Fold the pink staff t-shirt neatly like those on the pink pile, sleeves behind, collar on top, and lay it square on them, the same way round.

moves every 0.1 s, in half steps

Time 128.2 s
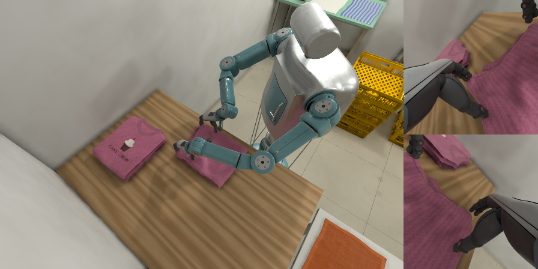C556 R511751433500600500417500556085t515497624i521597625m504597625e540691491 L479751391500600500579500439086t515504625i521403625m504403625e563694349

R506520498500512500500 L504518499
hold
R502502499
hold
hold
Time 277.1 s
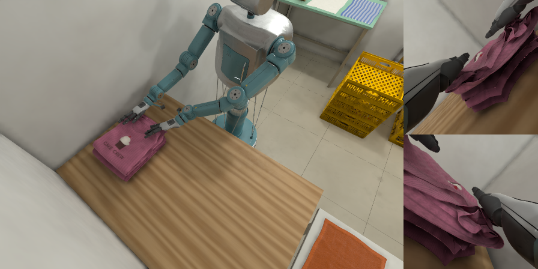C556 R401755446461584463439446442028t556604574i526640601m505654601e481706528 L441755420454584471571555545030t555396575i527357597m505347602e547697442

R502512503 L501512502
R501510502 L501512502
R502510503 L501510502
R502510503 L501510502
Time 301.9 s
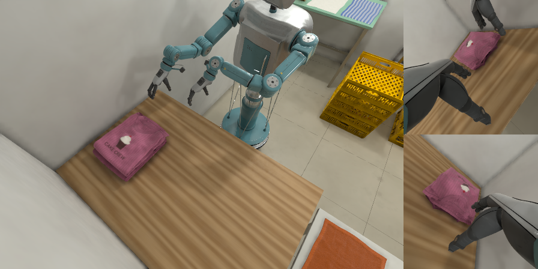C556 R443715470496600497425495434096t521492625i521608623m504609625e503692543 L496715458500600500581500558096t515513623i521397625m505393625e583679443

Rt494495499
Rt494498499
hold
hold
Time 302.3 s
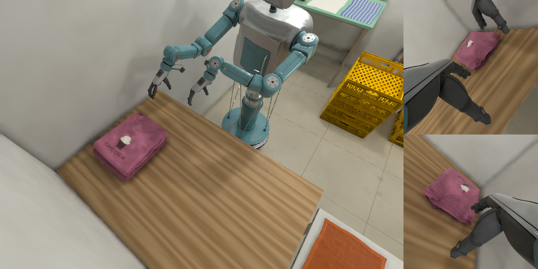C556 R443715470496600497425495434096t516488623i521606624m504607625e503692543 L496715458500600500581500558096t515513623i521396625m505393625e583679443

hold
hold
hold
hold
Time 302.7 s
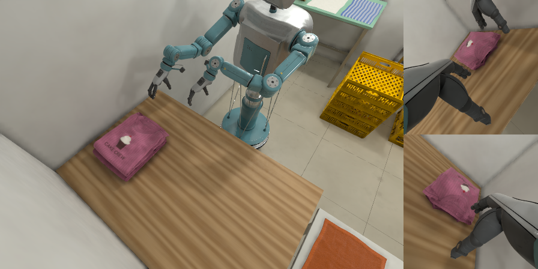C556 R443715470496600497425495434096t515488623i521606624m504607625e503692543 L496715458500600500581500558096t515513623i521396625m505393625e583679443

hold
hold
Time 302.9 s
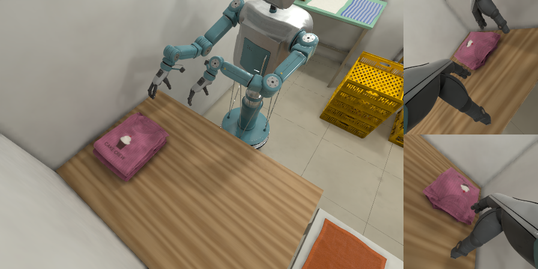C556 R443715470496600497425495434096t515488623i521606624m504607625e503692543 L496715458500600500581500558096t515513623i521396625m505393625e583679443

hold
hold
hold
hold
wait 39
done
